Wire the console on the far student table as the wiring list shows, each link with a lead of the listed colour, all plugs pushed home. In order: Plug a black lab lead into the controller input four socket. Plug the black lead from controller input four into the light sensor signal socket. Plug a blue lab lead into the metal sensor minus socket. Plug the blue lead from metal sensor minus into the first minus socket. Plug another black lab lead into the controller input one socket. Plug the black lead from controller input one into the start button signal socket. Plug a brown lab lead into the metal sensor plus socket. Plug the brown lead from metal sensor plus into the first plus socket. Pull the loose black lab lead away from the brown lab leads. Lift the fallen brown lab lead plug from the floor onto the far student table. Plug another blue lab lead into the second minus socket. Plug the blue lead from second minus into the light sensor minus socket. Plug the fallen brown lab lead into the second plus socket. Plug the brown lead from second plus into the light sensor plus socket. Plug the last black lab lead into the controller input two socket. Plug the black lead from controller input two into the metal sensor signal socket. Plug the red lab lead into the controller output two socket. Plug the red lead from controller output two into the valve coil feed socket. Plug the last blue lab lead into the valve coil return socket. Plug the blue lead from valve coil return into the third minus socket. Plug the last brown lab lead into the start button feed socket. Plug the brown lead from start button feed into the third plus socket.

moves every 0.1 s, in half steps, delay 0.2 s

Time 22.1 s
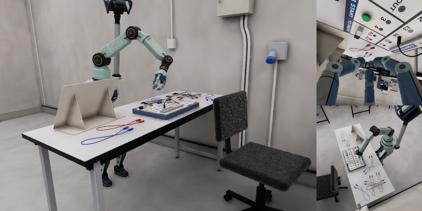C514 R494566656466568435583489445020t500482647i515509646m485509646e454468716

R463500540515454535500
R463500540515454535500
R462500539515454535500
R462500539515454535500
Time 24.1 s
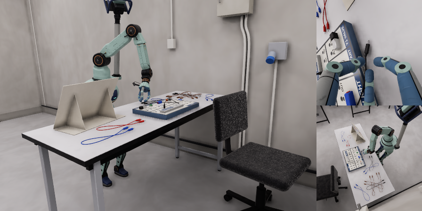C514 R468594680487574434514567573020t500482647i515509646m485509646e453464723

R503486499501524489500
R503472499504548480500
R503466499506558476500
R501468498506560476500
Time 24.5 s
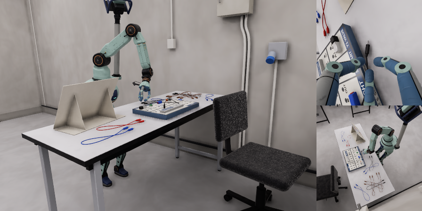C514 R469592680484576437527565571020t500482647i515509646m485509646e452463722

R502468496507560474500
R502468496507560474500
R501470498508558477500
R500470496510558476500
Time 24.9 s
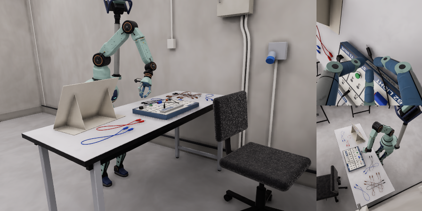C514 R468585680474583450567553553019t500482647i515509646m485509646e446457721

R500470496512558477500
R497470496512558477500
R498470495512558477500
R495472493513558480500
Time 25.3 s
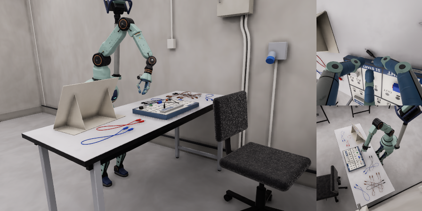C514 R468578680472591469591535520019t500482647i515509646m485509646e440452717

R493472492515560481500
R491474491515560481500
R488476489515560481500
R484478487515560481500
